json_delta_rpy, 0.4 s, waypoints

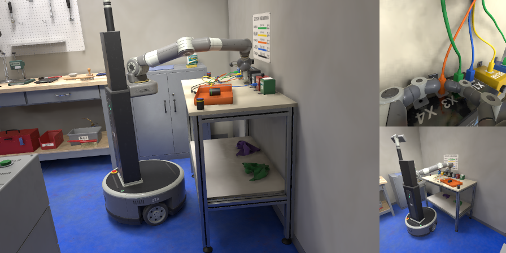R 763 -171 900, 24 49 -84, 27 79 54, 6, tips 0 -16 158, 30 126 156, 0 13 161, -30 127 155. Base. Camera -406 -2128 1274, 33 89 -30, 93 -37 -8

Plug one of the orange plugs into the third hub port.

{"arm": {"position": {"x": 4.4, "y": -2.3, "z": 0.3}, "rotation": {"roll": -0.2, "pitch": -0.4, "yaw": 0.0}, "grip": 0.00, "thumb": {"thumb_x": 0.0, "thumb_y": 16.5, "thumb_z": -11.0}, "index": {"index_x": 0.0, "index_y": -0.6, "index_z": 0.2}, "middle": {"middle_x": 0.0, "middle_y": -26.8, "middle_z": -19.1}, "ring": {"ring_x": 0.0, "ring_y": 0.0, "ring_z": 0.1}}, "base": {"forward": -0.1, "left": 0.0, "turn_left": 0.0}}
